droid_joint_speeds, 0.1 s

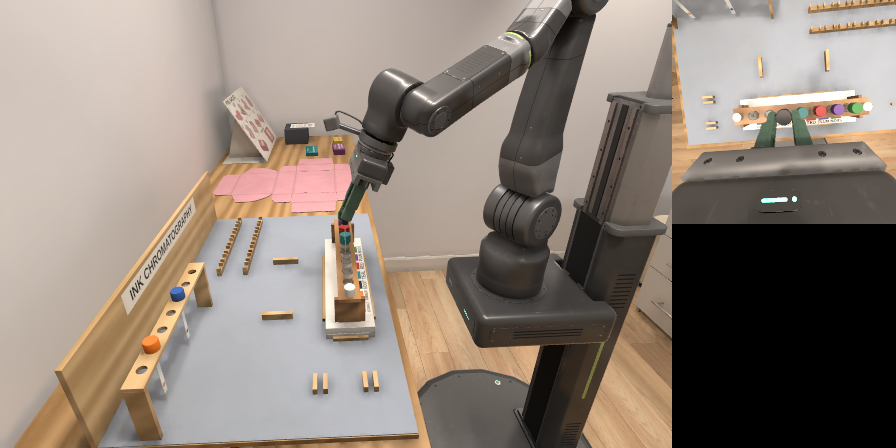R joints -29 4 107 -15 50 37, 443 89 211, 38 -2 -92, -1 -100 1, 21. Torso joints 426. Base. Camera 479 782 539, -2 -89 -46, -100 3 -3

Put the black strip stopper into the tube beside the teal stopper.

[0.01, 0.20, 0.33, -0.14, -0.50, 0.20, 1.00, 0.000, 0.000, 0.000, 0.00]
